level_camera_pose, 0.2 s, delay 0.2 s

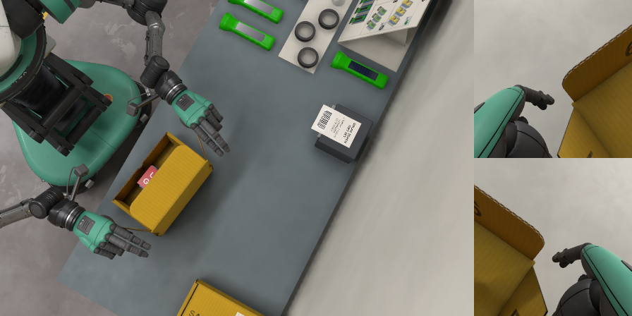R -233 1130 -1, 73 57 -38, 51 -82 -27, 96, tips 19 -11 124, 23 106 124, 6 107 125, -10 40 66, -21 39 59. L -55 1130 233, 57 57 -59, -39 82 42, 96, tips 18 12 123, 24 -105 125, 7 -106 126, -10 -40 66, -21 -39 60. Base. Camera 1339, 0 99 17, 100 0 0
R442783250573557462551418473096t500500500i500500500m500500500r500500500l500500500 L486782308557557441461582542096t500500500i500500500m500500500r500500500l500500500 B500500500

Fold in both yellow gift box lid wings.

R445783260575560472551420467096t501499500r500500499l501500500 L478783302548560436455580540096t503499501
